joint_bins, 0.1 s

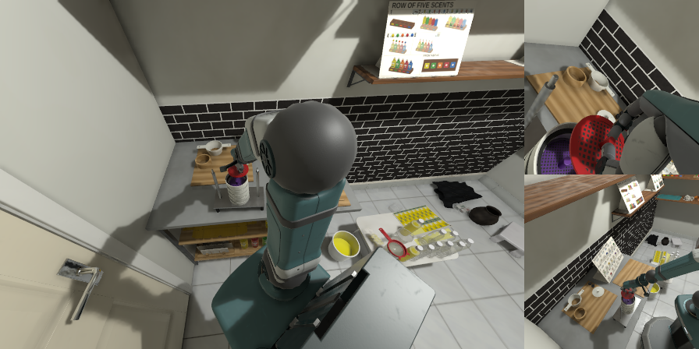R joints 20 -2 138 3 0, 469 -130 1046, 7 -3 -100, 94 -33 8, 1, tips 18 34 106, 19 56 107, 7 44 63. Torso joints 649. Base. Head -39 49. Camera 0 124 1598, 51 -42 -75, -63 -77 0

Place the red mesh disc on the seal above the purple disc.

127 129 131 124 127 0 128 128 128 128 128 128 128 128 128 128 128 128 128 128 128
